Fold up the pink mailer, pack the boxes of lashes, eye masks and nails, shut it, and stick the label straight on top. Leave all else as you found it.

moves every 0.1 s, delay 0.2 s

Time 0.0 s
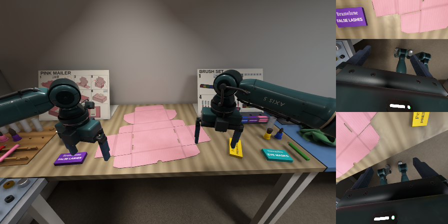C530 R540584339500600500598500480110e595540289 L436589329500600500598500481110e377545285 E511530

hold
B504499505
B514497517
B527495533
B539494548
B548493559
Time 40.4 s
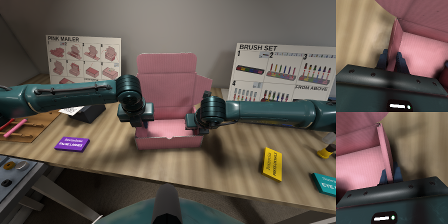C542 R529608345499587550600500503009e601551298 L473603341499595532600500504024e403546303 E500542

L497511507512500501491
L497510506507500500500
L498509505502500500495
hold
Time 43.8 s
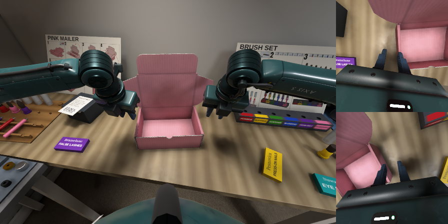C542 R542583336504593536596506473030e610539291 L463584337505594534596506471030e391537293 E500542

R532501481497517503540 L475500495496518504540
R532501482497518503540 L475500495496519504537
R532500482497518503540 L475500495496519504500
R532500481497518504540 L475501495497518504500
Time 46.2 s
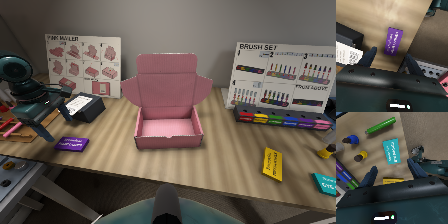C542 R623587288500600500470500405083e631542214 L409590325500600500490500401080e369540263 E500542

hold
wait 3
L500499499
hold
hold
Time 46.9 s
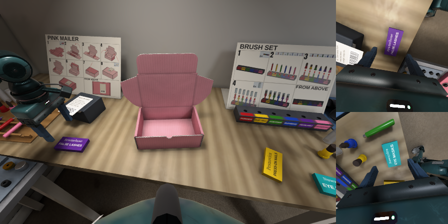C542 R623589287500600500468500405083e631542213 L409590325500600500490500401080e369540263 E500542

hold
L501518500
L501536499
L501542499
L501537499
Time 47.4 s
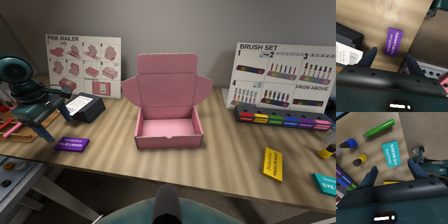C542 R623589287500600500468500405083e631542213 L409592325500600500490500401080e369541263 E500542

L501529499e500502501
L500518500e501500502
L500509501
hold
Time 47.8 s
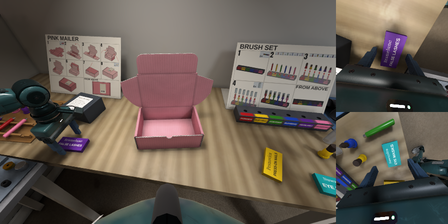C542 R623589287500600500468500405083e631542213 L409609324500600500490500401080e370544263 E500542

L500500500
L500500500500500500464
hold
hold
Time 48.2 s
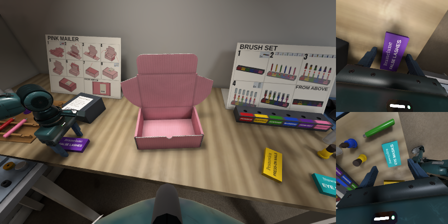C542 R623589287500600500468500405083e631542213 L409611325500600500490500401080e370544263 E500542

hold
hold
hold
hold
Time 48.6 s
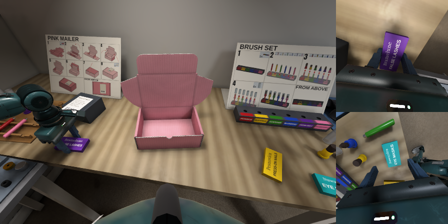C542 R623589287500600500468500405083e631542213 L409611325500600500490500401051e370544263 E500542

hold
L500484500500500500491
L500468500
L500457500
L501452500
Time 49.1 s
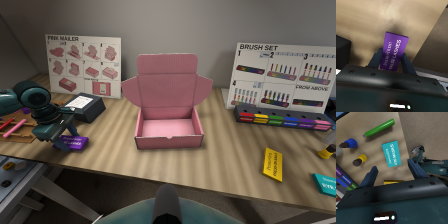C542 R623589287500600500468500405083e631542213 L409606325500600500490500401050e370544263 E500542

L510453500
L522458502500499500500
L536473504500498500500
L547488506499498500500e517490533
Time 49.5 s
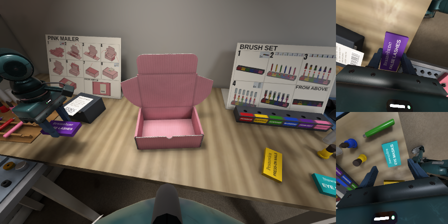C542 R623589287500600500468500405083e631542213 L413586325500600500490500400050e370540264 E500542

L551496507499498500500
L551498506500497500500
L552500506
L551501506500498499500
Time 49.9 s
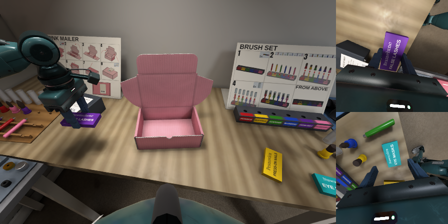C542 R623589287500600500468500405083e631541213 L433581328499600500494500400050e377536277 E500542

L552501506500497499500e533495533
L551502507501497499500e534494530
L550504507501498500500
L550507508500498500500
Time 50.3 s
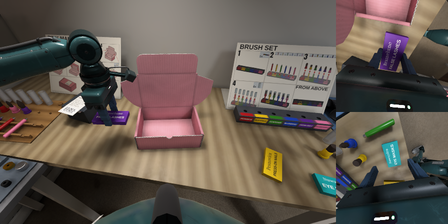C542 R623589287500600500468500405083e631542213 L456581330500600500498500400050e390534292 E500542

L551508508500497499500
L550508508500497499500
L550509508500498500500e544501518
L547509508501498500500e542501514
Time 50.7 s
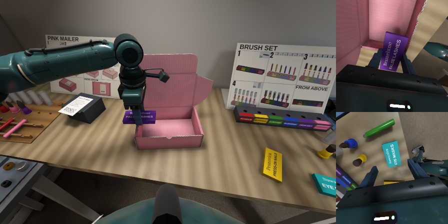C542 R623589287500600500468500405083e631541213 L478584334500600499502499400050e408534304 E500542

L529505505e525499507
Le508499502
hold
L499500500
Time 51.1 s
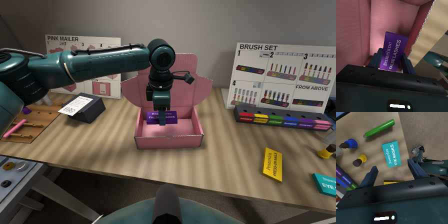C542 R623589287500600500468500405083e631542213 L494587337499600500504500400050e424535310 E500542

L500503500
L500518500
L500534501
L500541500
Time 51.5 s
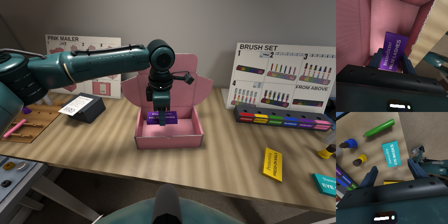C542 R623589287500600500468500405083e631542213 L494588337500600500504500400050e424535310 E500542

L501539500
L500531500
L500521500
L500512500
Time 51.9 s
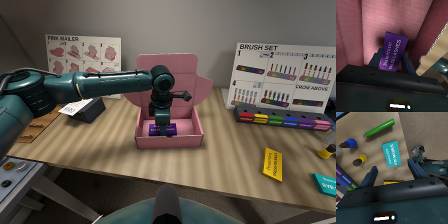C542 R623589287500600500468500405083e631542213 L494605337499600500504500400050e425544311 E500542

L500507500500500500515
hold
hold
hold
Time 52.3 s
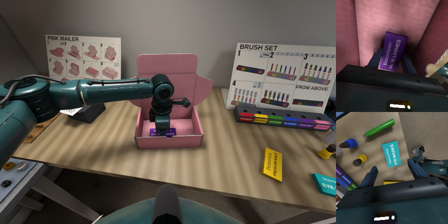C542 R623589287500600500468500405083e631541213 L494610337500600500504500400056e425547311 E500542

hold
hold
R499518499500499500500 L500479500e498487500
R498535499500498500500 L500458500e497475500
R499540499500498500500 L498451499
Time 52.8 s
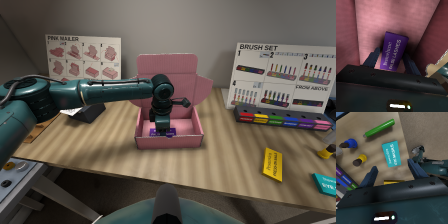C542 R623590287500600500468500405083e631542213 L494610336499600500504500400065e425547310 E500542

R499537499 L494452498499500499500
R499528499 L485456497499500496500
R500518500501500500465 L476462495500500492475
R500508500 L469468493500499489500
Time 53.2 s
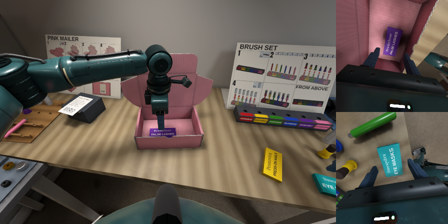C542 R623607287500600499471499404083e631541213 L492588336502600500504500400065e423537310 E500542

R500502500 L465472492500500489500e452496477
Re500504499 L462473491500500488500e453497473
L463473492500500488500
L464471498500500488500
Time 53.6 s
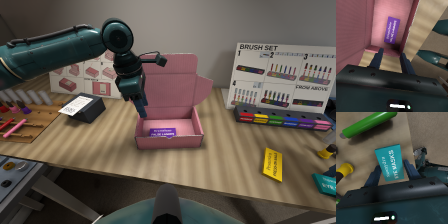C542 R623611287500600500471500404059e631540214 L478574333518598501504500400042e405534303 E500542

L466469506500500488500
L471468515499500488500
L476469524499500487500
R500500500500500500490 L481476533500500487500
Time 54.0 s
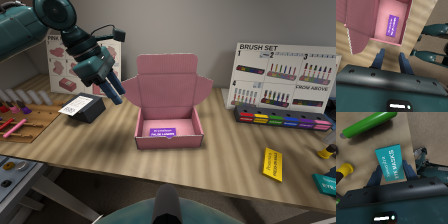C542 R623610287500600500471500404054e631541214 L462560333536593501505500400040e388534291 E500542

L484487539500500486500
L488502543500500487500e508508508
L492513541501500488500e509509509
L497511525501500493500
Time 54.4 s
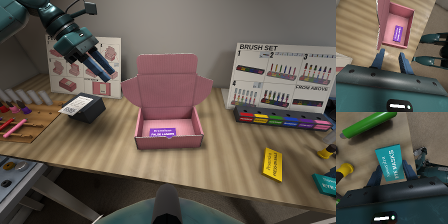C542 R623610287500600500470500404054e631541214 L454552349555584501504498400040e388535290 E500542

hold
hold
hold
R500485500
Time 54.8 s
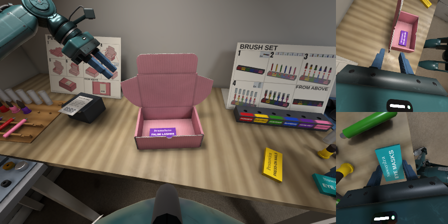C542 R623610287500600500470500404054e631541214 L453555357562579501504498400040e391538293 E500542

R500469500
R500458500
R499453502
R492453506499499500500
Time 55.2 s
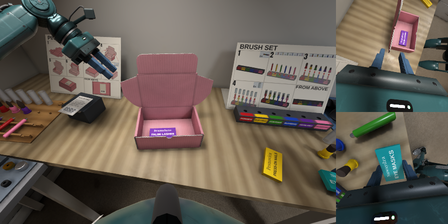C542 R623601287500600500471500404054e631541212 L452555357561579501504499400040e391538293 E500542

R482459511
R470473517500498500500
R461486522500497500500
R457495525500496500500
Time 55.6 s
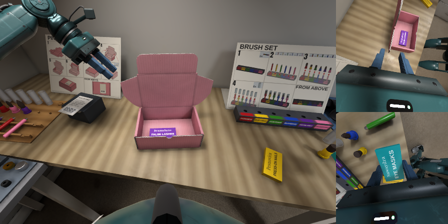C542 R617582290500600500472500404054e632541216 L453555357561579501504499400040e390538293 E500542

R455499526500496500500
R455500525500496500500
R456500525500496501500
R456500525500497501500e492497549
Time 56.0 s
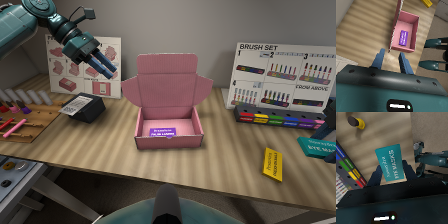C542 R598580301501600500477500403054e634541235 L453555357561579501504499400040e390538293 E500542

R456500525500497500500e488495549 Le499498498
R456500525501496500500
R456500525501496500500
R456500525500497501500
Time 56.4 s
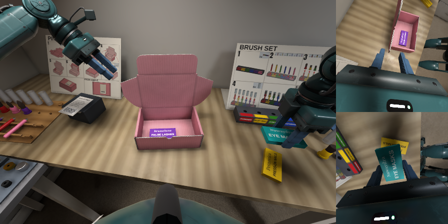C542 R579580312501600499483499402054e631539257 L453555357561579501504499400040e390537293 E500542

R456500525500497501500
R456500525501496500500
R457500525501496500500
R456501523500496500500
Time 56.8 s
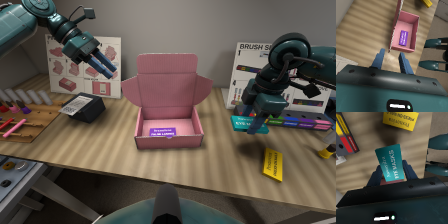C542 R559580324500600499488499401054e621539278 L453555357561579501504499400040e390537293 E500542

R454502519500497500500e464497533
R453503514501497501500e464495528
R451504510501496501500
R450506506501496500500 L500500500
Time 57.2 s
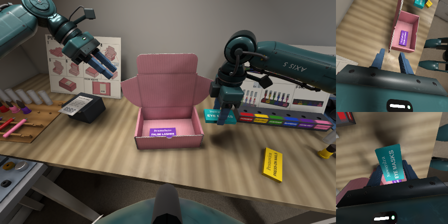C542 R539581333501600499493499400054e605538295 L453555357561579501504499400040e390537293 E500542

R450506503501496500500
R450506502500497501500
R451507503500497501500
R450507503500496500500
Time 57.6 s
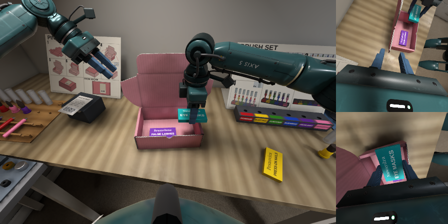C542 R517583336501600500499500400054e588537306 L453555357561579501504499400040e390537293 E500542

R454506502501497500500
R472504501501498501500
hold
hold
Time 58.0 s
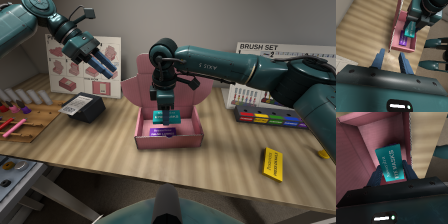C542 R497586337501600500504500400054e568538312 L453555357561579501504499400040e391537293 E500542

hold
R500515500
R500531500
R500536500
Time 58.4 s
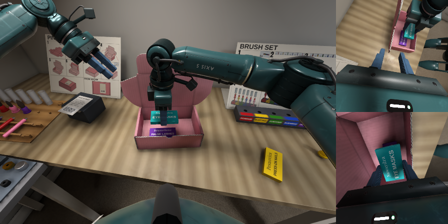C542 R496586337500600500504500400054e567538312 L453555357561579501504499400040e390537293 E500542

R500533500
R500525500
R500516500
R500509500
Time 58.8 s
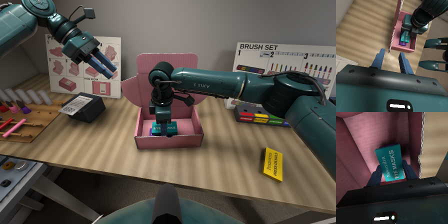C542 R496601337500600500504500400054e567546312 L453555357561579501504499400040e390537293 E500542

R500506500500500500515
hold
hold
hold
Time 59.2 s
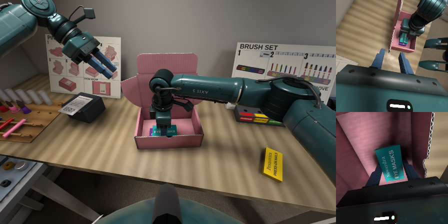C542 R496605337500600500504500400063e567548312 L453555357561579501504499400040e390537293 E500542

hold
hold
R500479500
R502458500
R510453500500498500500
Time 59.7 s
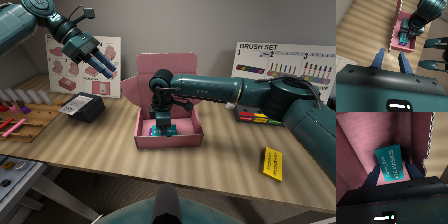C542 R496605337500600500504500400069e566548312 L453555357561579501504499400040e390537293 E500542

R520459499500496500500
R533473498500491500500
R544485498500487500500
R549492498499486499500
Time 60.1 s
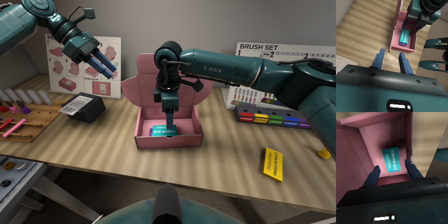C542 R502585337500600501509501400069e571539311 L453555357562579501504499400040e390537293 E500542

R550493498499486499510
R550494497499485500500
R549494496500485500500
R548496493500486500500
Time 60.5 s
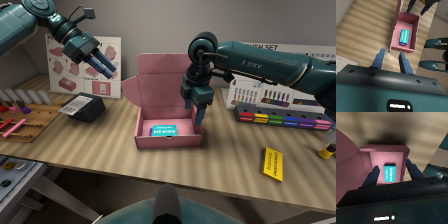C542 R524581335500600500531500405077e589538305 L453555357562579501504499400040e390537293 E500542

R548497488500486499500
R546499482499486499500
R545500478499486500500e536500465
R543501475499486500500e534499462
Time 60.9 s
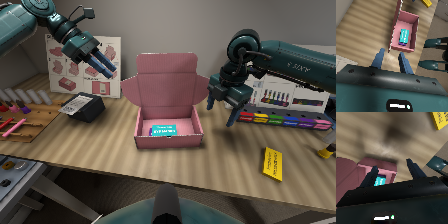C542 R545580331500600500551500414079e606538294 L453555357562579501504499400040e390537293 E500542

R542501474500486500500
R542502474500486499500
R543502474499486499500
R543502474499486500500
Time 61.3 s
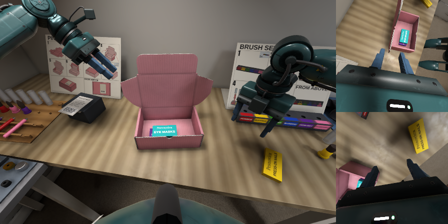C542 R564581320500600501568501427079e621539277 L453555357562579501504499400040e390537293 E500542

R540504475500487500500
R532515479500489500500
R524525485499492500500
R513519493499496499500
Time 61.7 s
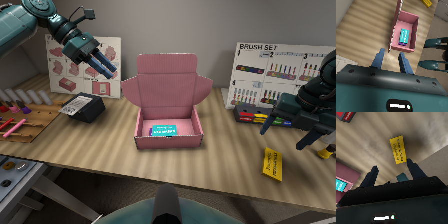C542 R582583309500600501582501442079e631541256 L453555357562579501504499400040e390537293 E500542

R504507498
hold
hold
R500518499
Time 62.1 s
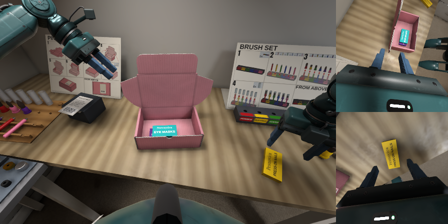C542 R587589306500600500585500447079e633542247 L453555357561579501504499400040e390537293 E500542

R499536499
R499541499500499501500
R500536499
R500527500
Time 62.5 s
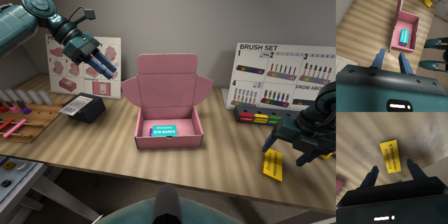C542 R587599305500600499585499447079e633543247 L453555357561579501504499400040e390537293 E500542

R500518500
R500509500
hold
hold
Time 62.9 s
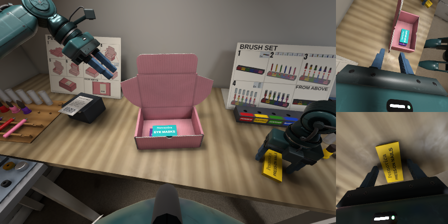C542 R587610305500600500585500448079e633545247 L453555357561579501504499400040e390537293 E500542

R500499500500500500465
hold
R500500500
hold
hold
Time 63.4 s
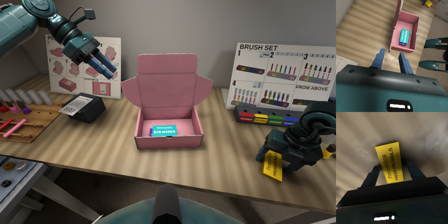C542 R587610305500600500585500448070e633545247 L453555357561579501504499400040e390537293 E500542

hold
hold
hold
R500500500500500500493
hold
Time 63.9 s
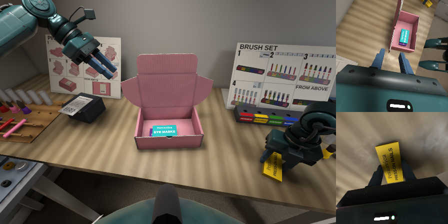C542 R587610305500600500585500448048e633545247 L453555357561579501504499400040e390537293 E500542

R500500500500500500504
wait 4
R500484500
R500468500
R500456501
R498451502
R490453507500499499500
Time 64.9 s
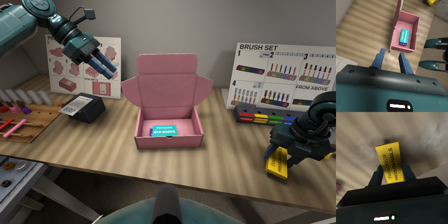C542 R587601305500600500585500448048e633544246 L453555357561579501504499400040e390537293 E500542

R480460513500497499500e493493532 Le500500499
R468475521499494500500e488492544 Le501504501
R459489526500491500500
R455497528500490500500
